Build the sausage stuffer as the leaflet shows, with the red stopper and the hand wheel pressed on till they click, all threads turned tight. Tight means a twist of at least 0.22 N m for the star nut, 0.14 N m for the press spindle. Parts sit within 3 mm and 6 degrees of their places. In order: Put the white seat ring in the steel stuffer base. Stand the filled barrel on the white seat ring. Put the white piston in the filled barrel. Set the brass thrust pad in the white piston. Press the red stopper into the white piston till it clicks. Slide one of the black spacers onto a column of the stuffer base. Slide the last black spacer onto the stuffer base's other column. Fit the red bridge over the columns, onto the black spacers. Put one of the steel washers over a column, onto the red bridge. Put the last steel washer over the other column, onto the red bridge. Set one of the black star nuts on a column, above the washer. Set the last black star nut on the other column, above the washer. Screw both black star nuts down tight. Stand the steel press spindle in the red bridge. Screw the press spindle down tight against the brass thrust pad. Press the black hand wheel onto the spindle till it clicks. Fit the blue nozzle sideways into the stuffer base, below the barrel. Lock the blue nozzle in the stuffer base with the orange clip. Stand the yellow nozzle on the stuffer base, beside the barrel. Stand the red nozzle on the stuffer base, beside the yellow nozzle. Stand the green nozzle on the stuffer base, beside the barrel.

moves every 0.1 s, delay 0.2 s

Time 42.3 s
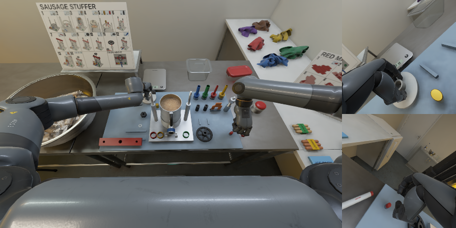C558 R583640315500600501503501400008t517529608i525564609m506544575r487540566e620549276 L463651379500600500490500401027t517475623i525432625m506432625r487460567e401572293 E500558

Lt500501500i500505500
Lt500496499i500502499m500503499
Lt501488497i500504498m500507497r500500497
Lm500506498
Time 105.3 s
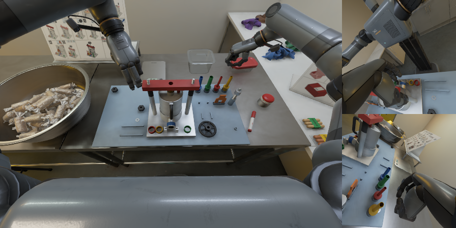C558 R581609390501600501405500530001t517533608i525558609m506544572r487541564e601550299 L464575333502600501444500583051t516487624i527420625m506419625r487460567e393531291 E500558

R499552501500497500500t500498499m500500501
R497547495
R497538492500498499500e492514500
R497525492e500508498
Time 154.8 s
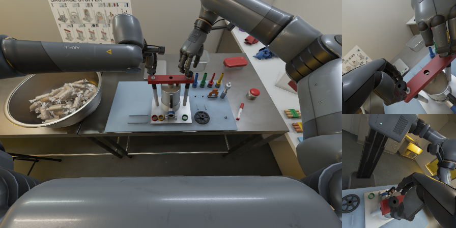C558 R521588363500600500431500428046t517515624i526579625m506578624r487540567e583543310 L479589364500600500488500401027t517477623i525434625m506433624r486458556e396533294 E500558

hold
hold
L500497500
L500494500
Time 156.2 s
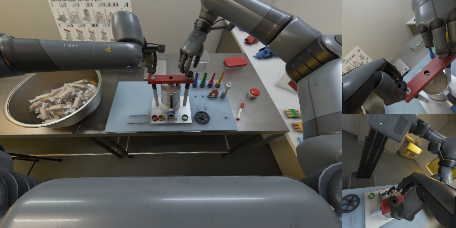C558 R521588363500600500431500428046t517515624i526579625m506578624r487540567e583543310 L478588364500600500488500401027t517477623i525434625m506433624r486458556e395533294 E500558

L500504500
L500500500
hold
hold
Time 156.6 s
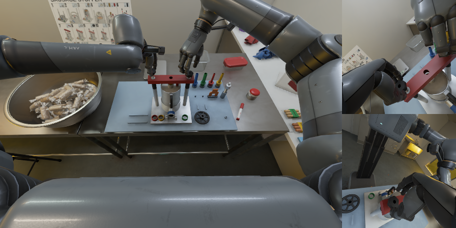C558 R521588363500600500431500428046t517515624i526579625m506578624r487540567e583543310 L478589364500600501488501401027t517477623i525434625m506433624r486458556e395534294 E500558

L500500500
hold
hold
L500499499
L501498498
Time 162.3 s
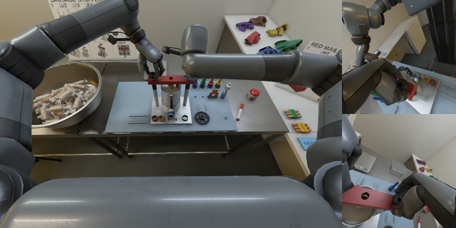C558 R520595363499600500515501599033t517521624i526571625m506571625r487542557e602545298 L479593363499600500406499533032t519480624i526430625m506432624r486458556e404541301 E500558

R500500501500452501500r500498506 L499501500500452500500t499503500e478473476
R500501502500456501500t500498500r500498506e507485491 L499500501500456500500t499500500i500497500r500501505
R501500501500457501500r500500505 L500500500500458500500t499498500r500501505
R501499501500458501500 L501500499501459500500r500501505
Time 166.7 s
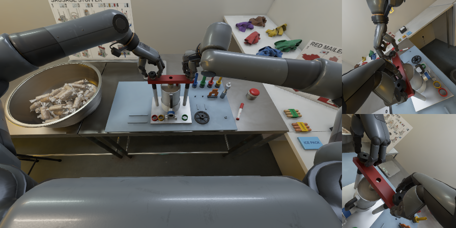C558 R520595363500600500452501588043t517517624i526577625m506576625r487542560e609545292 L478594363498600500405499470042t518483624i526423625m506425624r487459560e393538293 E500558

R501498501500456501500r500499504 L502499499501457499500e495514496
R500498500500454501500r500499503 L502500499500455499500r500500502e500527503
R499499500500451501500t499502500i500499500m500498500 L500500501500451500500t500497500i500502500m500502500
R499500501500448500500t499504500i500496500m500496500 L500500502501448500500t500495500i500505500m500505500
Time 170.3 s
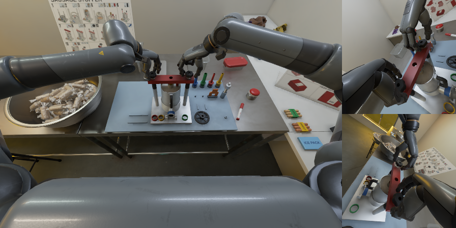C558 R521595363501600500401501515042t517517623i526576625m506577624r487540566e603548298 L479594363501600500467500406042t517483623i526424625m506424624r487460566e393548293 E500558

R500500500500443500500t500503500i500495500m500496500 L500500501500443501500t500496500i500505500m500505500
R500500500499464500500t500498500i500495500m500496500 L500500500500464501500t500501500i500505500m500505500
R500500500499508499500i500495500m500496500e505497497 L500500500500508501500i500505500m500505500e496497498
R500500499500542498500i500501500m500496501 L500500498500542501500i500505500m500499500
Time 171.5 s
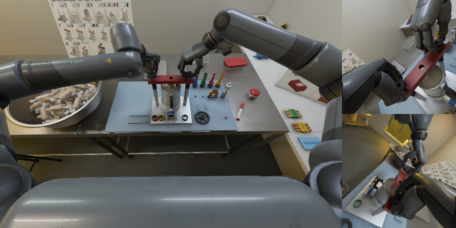C558 R520595363500600500400500505028t517523623i525567624m506567625r487540564e603549297 L478594363501600500476501403029t517479623i525433625m506434624r487460564e393549292 E500558

R501501500500518499500 L502500499500519500500t501489498i499507498r500500497
R502501500500537499500t501512498i499492498m500492498r500500497 L501501499500537500500r500500497
R502501500500547499500t501515497m500492497e513493488 L501500498500546500500t501488498m500505498e494485494
R502501500500548500500t501516496i499491497m500491496r500501497 L501500499500547500500t501487498i499508498m500506498r500499498
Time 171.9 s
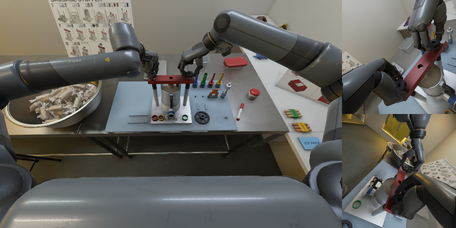C558 R520595363501600500403501523028t517522623i525567625m506567625r487540561e607547294 L479594363500600500458500409029t517479623i525433625m506434625r487460560e391548290 E500558

R502501500501548500500e506513493 L500501500500547500500t501485497i499510497m500508497
R502501499501549500500m500491497r500501498e499522500 L500500500500548500500t501484496m500509497r500499499e512503514
R502501500501550500500r500501499 L501500499500549500500r500499499
R502501500500553500500 L501500500500552500500r500499499
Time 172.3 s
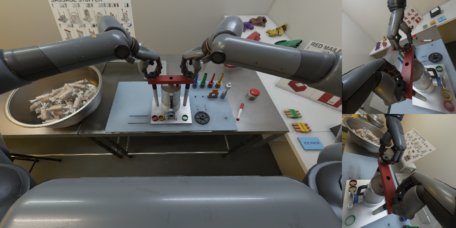C558 R520595363500600499433501574027t517523623i525567625m506567624r487541558e610547291 L479593363500600500414500449029t517478623i525433625m506434625r487459558e392544291 E500558

R502500499500555499500t501512497i499492498m500492497r500501499 L500499499500554501500t501487497i499508498m500506498
R501500499500556499500t500504499i500497499m500497499r500500499 L500499499500556501500t500495499i500503499m500502499
R501500499501552499500t500499500i500501500m500501500r500499500 L500499499500552501500t500501500i500499500m500499500r500501501
R501499498500516499500i500502500m500502500r500499501e489500508 L501499499500515501500i500499500m500499500e513497508
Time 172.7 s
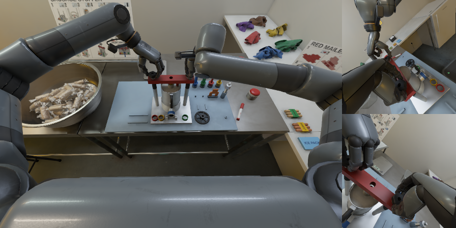C558 R520595363499600499513501599027t517523623i525567624m506567625r486542557e599556300 L479594362500600501405500531029t517478623i525433625m506434625r487458557e408550304 E500558

R501499498500472499500t500499500i500502500m500502500 L501499499500472501500t500502500i500498500m500498500
R501499497500449500500t500499500i500503500m500503500 L499499498500449501500t500502500i500498500m500497500
R501499497500444500500t500496500i501506500m500506500r500500501e534488472 L499499498500444500500t500505500i501494500m500493500r500500501
R501499499500445501500i501506500m500506500r500499505 L500500499500446500500i501494500m500492500r500501504
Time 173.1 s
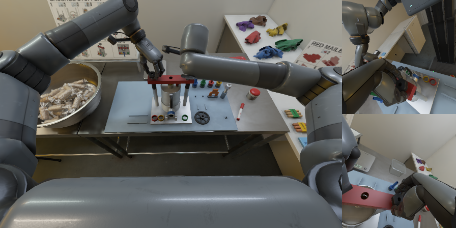C558 R520595363499600499525501597032t517520623i526569624m506569625r487541557e598555300 L479594362499600501410499543033t517480623i526431625m506433625r487459557e408549303 E500558

R500499501500448501500t500498500i500505500r500499505 L499501501500449500500t500502500r500501505
R499500502500451501500i500502500r500499506e509487491 L499501501500451499500t500499500r500501506
R499499501501453501500r500500505 L500500500501454499500t500498500r500500505e487495486
R501498500501454501500i500499500e495494506 L502500499501455499500e496517494
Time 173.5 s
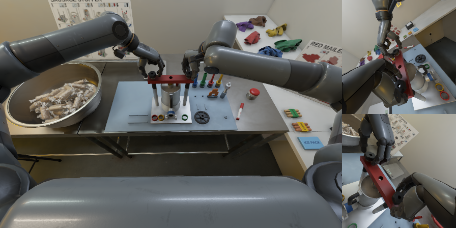C558 R521595363501600499442501581042t517517623i526577625m506576625r487540562e609550291 L478594363499600499409499457044t517485623i526424625m506424625r487460562e392543291 E500558

R501498500500452501500r500500502 L502501499500454500500r500500502e502525502
R499497501500451501500t500501500i500499500m500498500r500500501 L501499501501452500500t500498500i500502500m500502500
R499499501500448501500t500504500i500495500m500495500 L500500502501448501500t500495500i499505500m500505500r500500501
R500499501500446501500m500495500 L500500502500446501500i499505500m500505500
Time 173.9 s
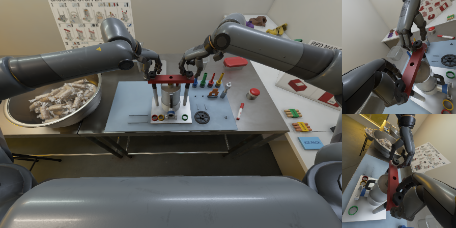C558 R521595363501600500403501526042t517518623i526576625m506576625r487540566e605549296 L479593363500600499456499410043t517483623i526424625m506424625r487460566e392549292 E500558

R500499501499444501500t500504500i500495500m500495500e455503531 L500499501500445501500t500496500i499506500m500505500
R499499500499446500500t500503500i500495500m500500499 L500499500501447501500t500497500i499506500m500505500
R499499500500481499500t500503500i500501500 L500499500501481501500t500497500i499506500m500505500
R500500499500525499500t500503500i500501500m500501500 L500500499500524501500t500499500i500502500m500501500
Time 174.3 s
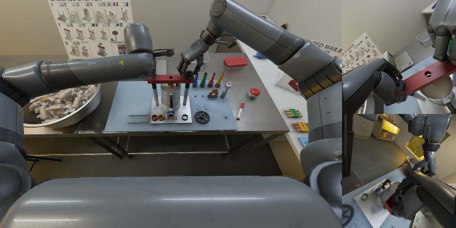C558 R521595363499600500414500449033t517522623i526571625m506571625r487540567e587552308 L479594363502600500533499406032t517478623i526430625m506429625r487460567e405554302 E500558

R501499498500550499500i500498500m500498500e543495474 L500499497500549501500t500493499i500503499m500503499r500500499
R500499497500556500500t501507499i499493499m500494499r500500498 L500500496500556501500t500485497i500505498m500505498r500500497
R499500499501555500500t501513497i499490498m500491498r500500497 L499500498500555500500t500483496i499507498m500508497e473487476
R500500501501552500500t501514496m500491497 L499500500500552499500t500486496i499508497m500509496r500500497
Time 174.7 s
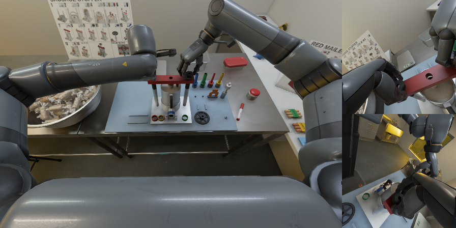C558 R521595363501600500402501482031t517524623i526571625m506572625r487540566e600551300 L479594363500600500500500400029t518477624i525433625m506431625r487460566e395552295 E500558

R501500501500550500500t501515496i499491498m500490497r500500497 L499500500500550499500t500485496i499510497m500511496r500500497e489484489
R501500501500548501500r500500497e512498487 L499499501501548500500r500500497
R500501501501547501500r500500497e506520492 L499499502501547500500i499509498r500500497
R501500501501549500500r500500497e498527500 L499499502500548500500t499484496r500500497
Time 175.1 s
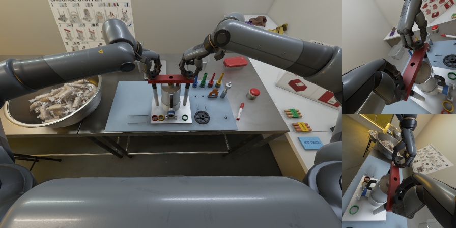C558 R521595363501600499415502553027t517526623i526569625m506570624r487540563e609547292 L479594362500600499432499427027t518475623i525433624m506431624r487460562e391547290 E500558

R501500502501549500500 L500499502500549499500
R501501502501552499500r500501497 L500499502500552499500m500510497r500499498
R501500501501553499500 L501499502500554499500
R502500501501537500500 L502499502500539499500
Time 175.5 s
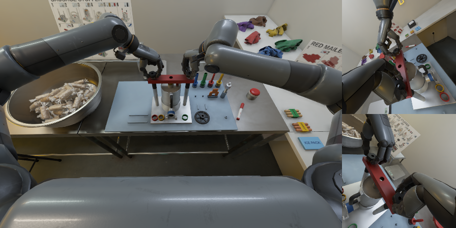C558 R520595363499600499471500596027t517526623i526569625m506570624r487540559e606556295 L479594362499600500401499489027t518476623i525434624m506431624r487460559e398549297 E500558

R502500501500516500500r500501499 Lr500499499
L503498502501504500500
hold
R502500500500500500500 L502500500500500500500
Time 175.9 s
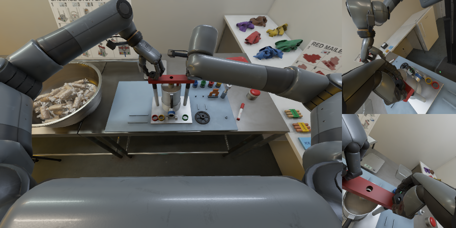C558 R520595363499600500515500599027t516525623i525569625m506570624r487542557e600558299 L479594362500600500405500532027t518476623i525434624m506432625r487458558e405551302 E500558

hold
L502500501
R502500500
Rm500492498r500501499 Lt499484496i500507498m500509497r500499499
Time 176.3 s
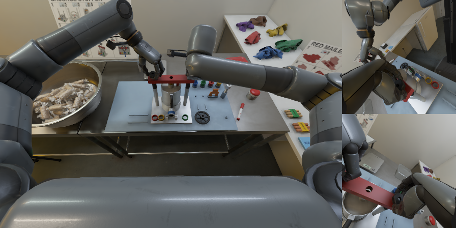C558 R520595363499600500515500599027t517525623i525569625m506570624r487542557e600558299 L478594362500600500405500532027t518476623i525434624m506431625r487458557e405551302 E500558

R502500500499513500500t501507499i500496499m500496499 L503499502500515500500t499493499i500504500m500504499
R503500500499534500500t500499500i500501500m500500499r500499500 L503499502500538500500t500501500i500499500m500500501r500501500
R503500501500521500500m500501500r500499501 L503499503500524500500m500499500r500501501
R502500500500482500500t499498500i500501500m500501500 L504499502500484500500t500501500i500498500m500498500e487497493
R502500498500453500500t500499500i500502500m500503500e533489477 L503499500501454500500t499501499m500497499
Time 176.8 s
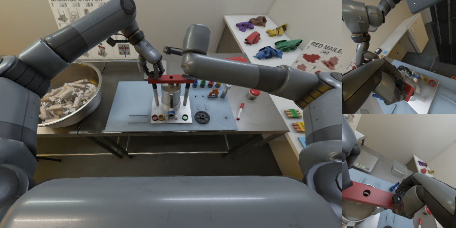C558 R520595363499600500537501593029t517525623i526570625m506571625r486543556e595559303 L478594362499600500416499554029t518477624i525433625m506431625r486457556e411552306 E500558

R501499497500444500500t500499500i500504500m500504500 L501499498501445500500t499502500i500498500m500496500
R500499498500444501500t500496500i500505500m500504500r500499504 L500499498500446499500t500505500i501493500m500495500r500501504
R499500500500446501500t500497500i500504500r500499505 L500500500500449499500t500504500m500496500r500501505
R499500502500449501500r500499505e512482490 L499501501500451499500t500502500r500501506
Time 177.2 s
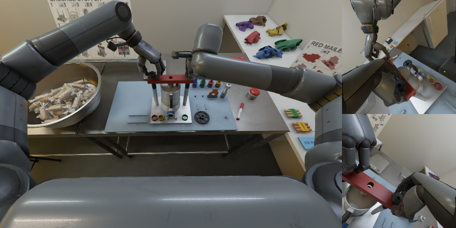C558 R521595363500600499480501598036t517521623i526573625m506574624r487542557e606556294 L479594363498600500400498499036t517481623i526430625m506427625r487458558e397549296 E500558

R500500501500451501500t500499500i500501500r500499505 L500500500500453499500t499499500r500501505
R500498500500452502500r500499504e501494500 L501499499500453500500r500500504e494513492
R499497500500451502500r500500503 L501499500501452500500e502527500
R499499500500449501500t500501500i500499500m500499500r500500502 L501500501501449500500t500499500i500502500m500501500
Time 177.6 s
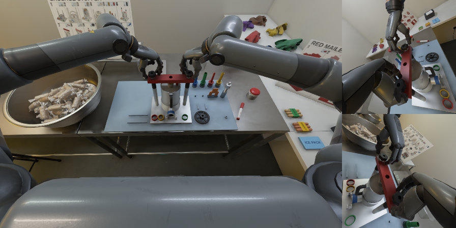C558 R521595363501600500420501559041t517518623i526576625m506576625r487540564e609550292 L478593362500600499425499434043t517483623i526424625m506424625r487460565e390547290 E500558

R499499501500447501500t500505500i500495500m500495500 L501501501500448500500t500495500i499506500m500505500r500500501
R500499501500446501500 L500501502500446500500i499506500
R500499501500444500500t500504500i500495500m500495500 L500501501500444501500t500495500i499507500m500505500
R500499501500445500500t500503500i500495500m500495500 L501499500500445501500t500496500i499507500m500505500e542508530
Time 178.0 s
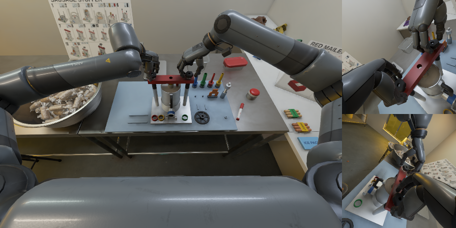C558 R521596363500600500401500488036t517521623i526573625m506573625r487540567e597554301 L479594362501600500490500400037t517480623i526428625m506427625r487459567e397556295 E500558

R500499500500476500500t500503500i500495500m500500499e479495513 L501500499500476501500t500496500i499507500m500505500
R500500499500521499500t500501500i500499500m500499500 L500500499500520501500i500503499m500502499
R502499498500549499500t500507499i500497499m500497499r500500499 L500500497500548501500t501490498i500504498m500504498r500500498e466491476
R501500498500557499500t501513497i499493498m500493498r500500497 L500500497500556501500t501483496i500507497m500506497r500500497
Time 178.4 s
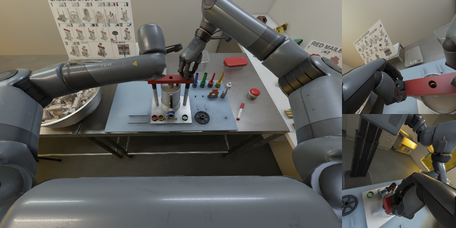C558 R521595363500600500418500443030t517523624i526570625m506570624r487540567e590553305 L479593362502600501538500408030t517478624i525434626m506431625r487460567e403557299 E500558

R500500500500556500500t502516496i499491498m500491497 L500500499500556500500t501484496i499509498m500508497
R500501500500554501500t502514497r500500497 L500500500500553500500t501484496i499511497m500510497r500500497
R501500500501552501500t502515496i499490498m500489497r500500497 L500500500500551500500r500500497e489484490
R501501500501550500500m500490497r500500497e514498485 L500500500500550499500r500500497
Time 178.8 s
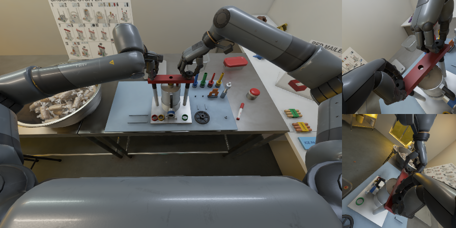C558 R521595363501600500402501518028t517525623i526570625m506570624r487540564e606551295 L479594362500600500462500408028t517476623i525433625m506431624r487460564e392553291 E500558

R501501501500549500500r500500497e504520493 L500500501500549499500r500500497
R501501501500550500500e497527500 L500499501500549500500
R501501501501550500500r500501497 L501499501499550500500t500483496r500499497
R501501501501553500500 L501499501499553499500
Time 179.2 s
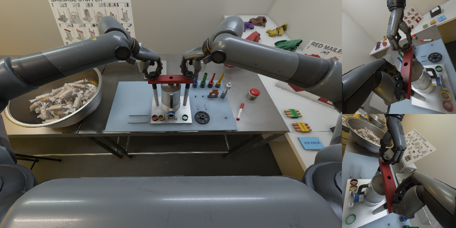C558 R521595363500600499439501579027t517526623i526570625m506570625r487540560e609556291 L479594362499600501410500456028t517476623i525433625m506431624r487459560e393550293 E500558

R501501501500555500500t501512497i499492498m500492497 L501499501500556499500t500486497i499507498m500507498
R502500501500556499500t500505499i500497499m500497499r500500501 L502499502500557500500t500495499i500503499m500503499r500501501
R502500500500551499500t499500500i500501500m500501500r500499502e464502526 L503499502499552500500t500501500i500499500m500499500e547495529
R502500500500515499500t500499500i500502500m500502500e491489509 L503499501499516499500i500499500
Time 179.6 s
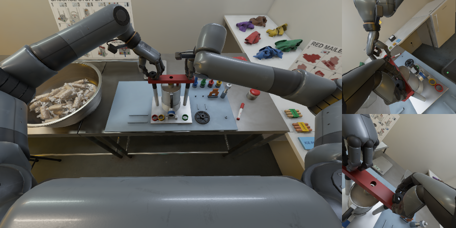C558 R521595363499600499513501599028t517525623i526569625m506569624r487541558e598561300 L479594362499600501405499532028t518476624i525433625m506431625r487459558e408554304 E500558

R502500499500472500500t500499500i500502500m500502500 L503499500500473500500t499502500i500499500m500498500
R502499498500449500500t500499500i500503500m500503500 L502499498500450500500t499502500i500499500m500497500
R501499498501443500500t499497500i501505500m500505500r500500501 L500498498500445499500t500504500i500495500m500494500r500500501
R500499499500444501500t499496500r500500504 L500499499500447499500t500504500i501493500r500500504
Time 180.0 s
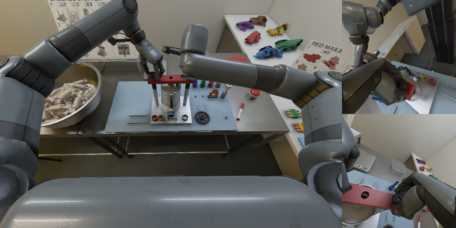C558 R521596362499600499515501599033t518522624i526572625m506571624r487540560e602558297 L479594362499600501406498533033t517480624i526430625m506430624r487460559e404553301 E500558

R499499500500447501500r500500505 L500500500500449499500r500500505
R499499501500450501500r500500505 L501500500500451499500t500501500i500498500r500500505
R500499501500452502500 L501500500500453499500t500499500m500499500r500500504
R500498501500451502500 L501500499500453500500e497517495
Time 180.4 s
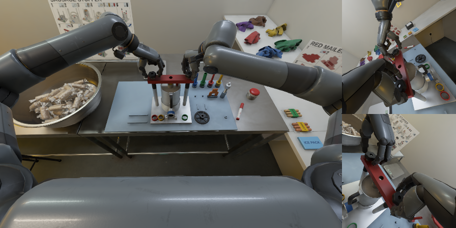C558 R521595363501600499448501586041t517518624i526576625m506576624r487540563e608555292 L478594363499600500406499466043t517484624i526424625m506425625r487460562e393550293 E500558

R500498500501450502500r500500501 L501500500500452500500e505528502
R499498500500449501500t500503500i500497500m500497500 L500501501500449500500t500497500i500503500m500503500
R500499501500447501500t500505500i500495500m500495500 L500500502500446500500t500494500i499506500m500505500
R500499501500445501500t500505500i500495500m500495500 L501500502500444500500m500505500
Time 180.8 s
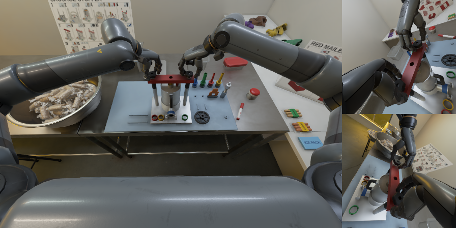C558 R521595363501600500405501531041t517518624i526576625m506576624r487540566e606553294 L479594362500600499450500414043t517483624i526424625m506424625r487460566e391555290 E500558

R500499501500443501500t500504500i500495500m500495500 L501500501500444501500t500495500i499506500m500505500
R500499500500451500500t500504500i500495500m500501500 L500500500500451502500t500496500i499506500m500505500e537499527
R500500500500490499500t500499500i500499500m500499500 L500500499500489502500t500501500i499506500m500501500e506485508
R501500500500532499500t500506499i500497499m500497499r500500499e527500485 L500500499500531501500t500495499i500503499m500503499
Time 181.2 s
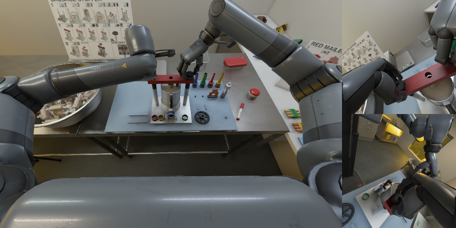C558 R521595363499600500417500445031t517523624i526571625m506570625r487540567e586555308 L479594363502600500536500407031t517477624i526431625m506429625r487460566e406560302 E500558

R501499498500552499500t501512497i500494498m500493498r500500497 L500499497500552500500t501486497i500504498m500505498r500500497e465495474
R501499498500553500500t501516496i499491498m500492497 L499499497500553500500t501481495i500506497m500507497
R500499499500534501500r500500497 L499499500500534500500i499508498m500508497r500500497
R500499500500514501500t503515496i499490498m500491497r500500497 L499498501t500484496i499510498m500510497r500500497
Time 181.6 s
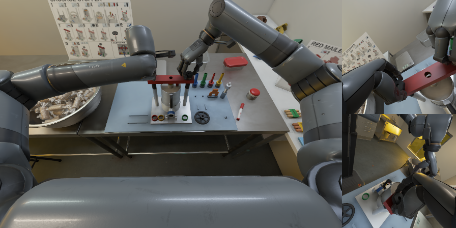C558 R521595363501600500401501483028t516525623i526570625m506570624r487540565e599555300 L479594363500600500496500400028t518475624i525432625m506430625r487460565e395556294 E500558

Rr500500497 Lt499484496r500500497
Rr500500497 Li499509498r500500497
Rr500500497
Li499508498r500499497
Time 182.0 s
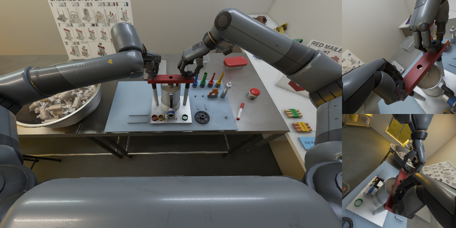C558 R521595363500600500400500504027t516526623i526570625m506570624r487540561e602555297 L479594362500600500476500403027t518476624i525434625m506431624r487460561e394555292 E500558

hold
Rr500501499 L499498500501501500500
Lr500499499
L499499501500500500500
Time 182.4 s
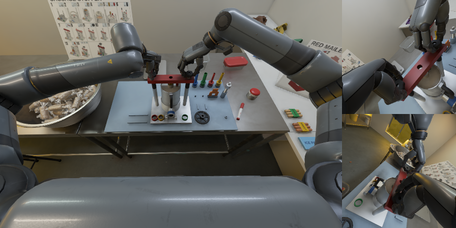C558 R521595363500600500400500504027t517526623i526570625m506570624r487540559e602555297 L479594362500600500476500403027t518476624i525434625m506431624r487459558e394555292 E500558

Rr500501499
hold
R500498500500511500500 L499499500500511500500
R500499500500532499500r500501499e517491485 L498499500500531500500
R500499500500546499500 L498499500500545500500
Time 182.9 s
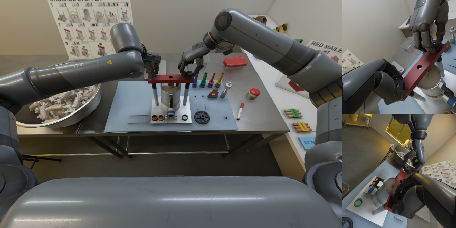C558 R521595363500600500400500506027t517525623i526570625m506569624r487542557e603555297 L479594362500600500474501404027t518476624i525434625m506431624r487458557e393555292 E500558

R501499500501550500500 L498499501500549500500e496486497
R501500500501550500500e507514490 L499499502500550500500
R501499500501550500500 L499498503500550500500t498483496r500499499
R501499501500552500500 L499498503500551499500
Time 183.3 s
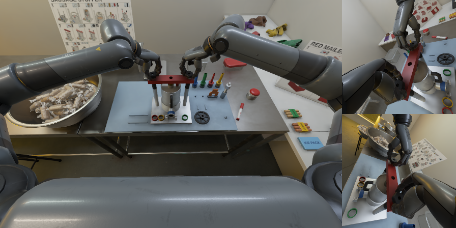C558 R521596363500600499424501565027t517526623i526570625m506570624r486543556e609555291 L479595362500600500422499438027t518476624i525433625m506431624r487458557e392552291 E500558

R501499501500553500500 L500498503500553499500
R501499501501555499500t501512497i499491498m500493498 L500498504501555499500t498485496i500507498m500507498
R501499501501557499500t500505499i500496499m500497499 L501498504500556500500t499494499i500503499m500503499
R501498501500554499500t499500500i500501500m500501500e461506528 L501498503500553500500t500501500i500499500m500500499e547495530
